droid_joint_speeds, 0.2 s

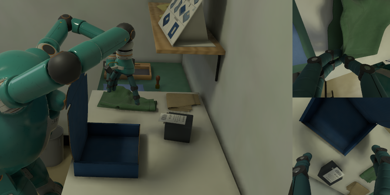R joints 135 65 -88 99 121 -95 -70, 445 -144 237, 0 0 -100, -67 74 0, 126, tips 0 -75 146, 12 74 147, -12 74 147. L joints 74 108 -62 121 -63 72 -74, 357 350 52, -5 -26 -96, -21 -94 27, 0, tips 0 5 146, 12 -6 147, -12 -4 148. Torso joints 445. Base. Camera 474 -1273 765, 4 90 -43, 100 -3 4

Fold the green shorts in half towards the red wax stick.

[0.00, 0.00, 0.00, 0.00, 0.00, 0.00, 0.00, 0.00, 0.000, 0.000, 0.000, 0.000, 0.000, 0.000, 0.000, 0.000, 0.000, -0.18, 0.16, -0.15, -0.29, 0.70, -0.19, -0.69, 1.00, 0.000, 0.000, 0.000, 0.000, 0.000, 0.000, 0.000, 0.000, 0.000, 0.000, 0.000, 0.000, 0.00]
